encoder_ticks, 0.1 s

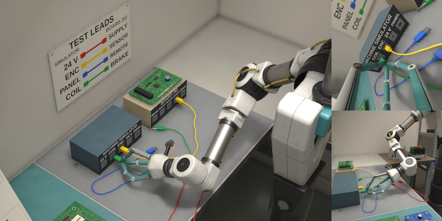R joints 49 18 -114 94 -19 -84 -63, 567 44 39, 89 0 -46, -46 0 -89, 5, tips 0 -12 199, 6 3 200, -8 4 199. Torso joints 471. Base. Camera -284 1001 1407, 44 -61 -66, -81 -59 1
2609,2248,747,3115,1828,1094,1327,5,0,-12,199,6,3,200,-8,4,199,471,0,0,2048

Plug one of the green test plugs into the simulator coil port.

2613,2248,751,3113,1833,1098,1323,0,0,-12,199,1,0,200,-4,2,199,471,0,0,2048
